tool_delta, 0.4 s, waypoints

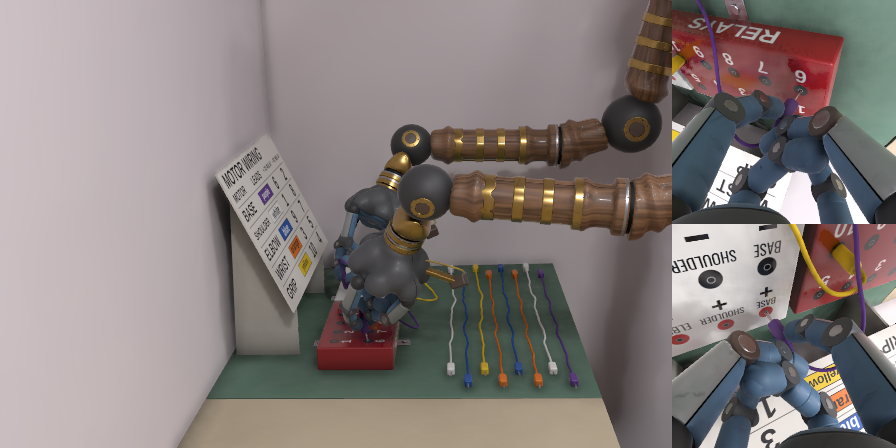R -10 519 1622, -49 78 -39, -61 -63 -48, 0, tips 0 17 152, 14 0 179, 0 -24 112, -13 0 179. L 15 522 1385, -34 83 44, 51 56 -65, 0, tips 0 -17 151, 13 0 178, 0 24 112, -14 0 179. Base. Camera 600, -2 25 97, 100 6 0

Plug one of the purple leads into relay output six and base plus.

R501492496505500500500t500503497i493500496m500498502r508499497 L501509497496500500501t500496497i493500497m500502501r507500496 B500500500
